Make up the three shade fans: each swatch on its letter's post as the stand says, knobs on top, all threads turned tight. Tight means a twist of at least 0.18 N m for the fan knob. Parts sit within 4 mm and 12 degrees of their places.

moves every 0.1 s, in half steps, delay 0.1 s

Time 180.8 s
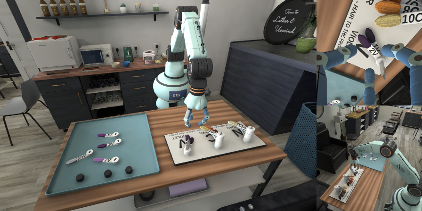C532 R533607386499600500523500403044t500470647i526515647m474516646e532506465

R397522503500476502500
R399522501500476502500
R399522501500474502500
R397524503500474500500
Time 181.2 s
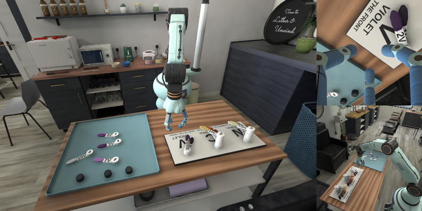C532 R510611387500600500541500409044t500470647i526515647m474516646e522508464

R399524503500476500500
R397522501500476502500
R399522501500474502500
R397524503500474502500
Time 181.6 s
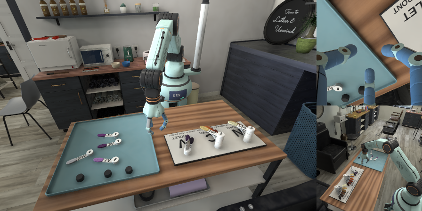C532 R488616388500600500557500418044t500470647i526515647m474516646e510513462

R397524503500476502500
R397524501500474502500
R401522501500474500500
R403522502500476500500
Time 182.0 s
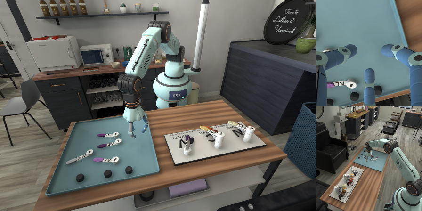C532 R465621389499600500572500431044t500470647i526515647m474516646e499522460

R409520502500478502500
R427516502500482502500
R450512501500488502500
R474506499
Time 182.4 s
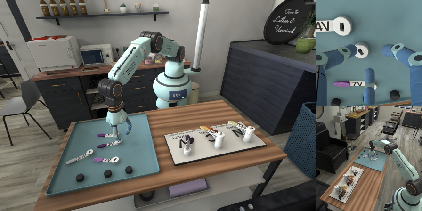C532 R446626390500600500583500444044t500470647i526515647m474516646e488533460

hold
R500500500500500500500
hold
hold
R503516494
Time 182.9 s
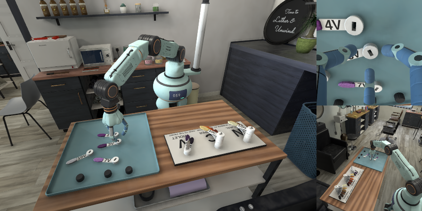C532 R443627390499600500584501446044t500470647i526515647m474516646e486536460

R503530488
R503532490
R500524496
R500518500
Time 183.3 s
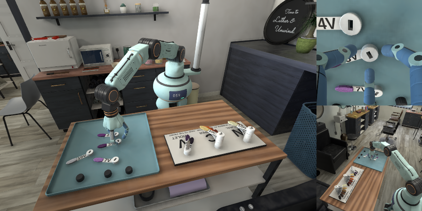C532 R443631388499600500584501446044t500470647i526515647m474516646e486540458

R500512500
R500506500
hold
hold
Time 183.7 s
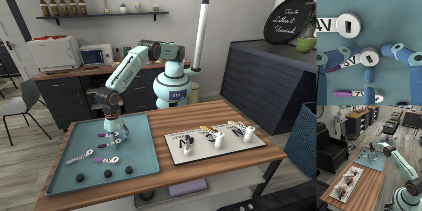C532 R443634388499600500584501446044t500470647i526515647m474516646e486542458

hold
Rt500505500i496497500m503498501
hold
Rt500505500i495497500m503497500
Rt500505500i495497500m505497500
Rt500505500i495497500m505497500
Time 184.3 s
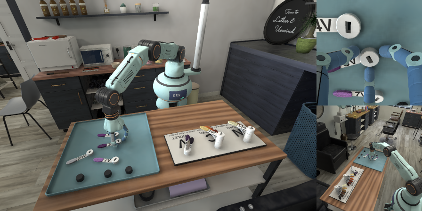C532 R443634388499600500584501446036t500475647i522513647m477514647e486542458

Rt500505500i495497500
Rt500505500i495497500m505497500
Rt500505498i494496497m506496497
R500502500t500513494i483490490m517490491
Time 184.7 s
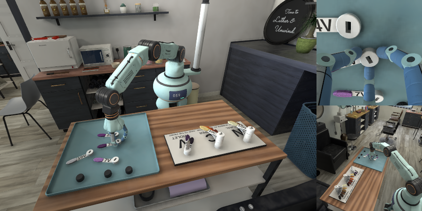C532 R443634388499600500584501446027t500479647i518511648m481511648e486542458

Rt500521488i473484481m527484482
R500490500t500523487i471483480m528484481
R500468500
R508452499500506500500t500519490i475485483m525486484
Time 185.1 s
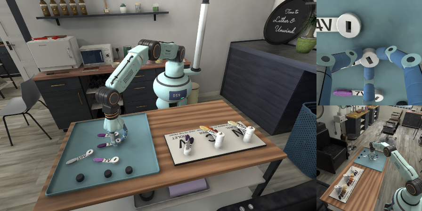C532 R443633388499600500584501446024t500481646i517510646m482510646e486541458

R523446496500514500500t500515493i480487488m520489489
R543448491500528500500
R568454485500544500500
R587464481500554500500t500517492i478487487m521488488
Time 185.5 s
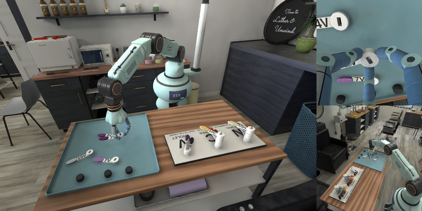C532 R450621386499600500574501433025t500480646i517510646m482510646e489533459

R597468478500558500500t500519490i476486484m524487485
R601472479500560498500t500521489i473484482m527485483
R601472479498562498500t500522488i472483481m528485482
R601472479498562500500
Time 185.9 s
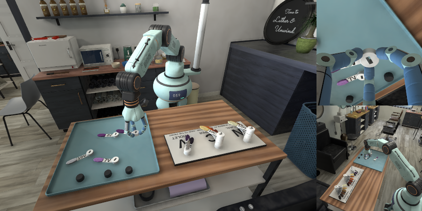C532 R471615382499600500539500408024t500481646i517510646m482510646e501524458

R605472477500562500500
R601474477500562498500
R601474479500562498500
R603470479500562498500
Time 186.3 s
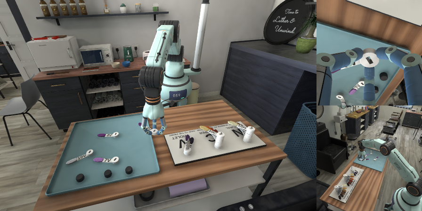C532 R493609376499600500493500400024t500481646i517510646m482511646e512520457

R605470477498564498500
R599474479498562500500
R595476480500558500500
R583478481500550498500
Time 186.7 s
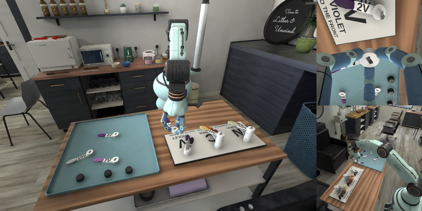C532 R516603372499600500449499414024t500481646i517510646m482511646e523519456

R562484487500538498500
R539490492500524500500
R514496498500510500500
hold
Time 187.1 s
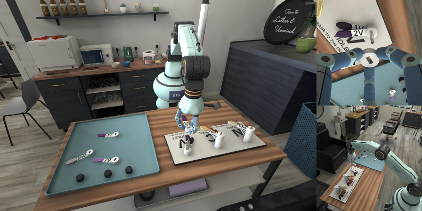C532 R527600369499600500429499429024t500481646i517510646m482511646e529522454

hold
hold
hold
R501516492
R500534486
